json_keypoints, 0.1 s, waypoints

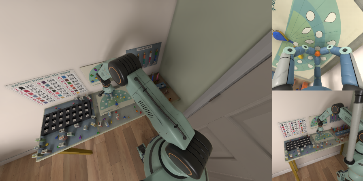R 555 200 824, 0 0 -100, 100 6 0, 15, tips 0 -15 132, 13 8 132, -14 7 132. Base. Camera 38 180 1532, 54 -25 -81, -42 -91 0
{"arm": {"points": [555.5, 200.2, 944.1, 538.0, 199.3, 824.2, 572.6, 201.5, 824.1], "thumb": [0.0, -15.3, 131.5], "index": [13.1, 7.5, 132.0], "middle": [-13.7, 7.4, 131.9]}, "base": [0.0, 0.0, 0.000]}

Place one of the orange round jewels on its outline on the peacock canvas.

{"arm": {"points": [554.4, 199.8, 944.4, 544.8, 199.5, 824.4, 564.9, 200.9, 824.4], "thumb": [0.0, -13.9, 130.7], "index": [10.8, 6.2, 130.2], "middle": [-11.0, 6.3, 130.2]}, "base": [-0.1, 0.0, 0.000]}
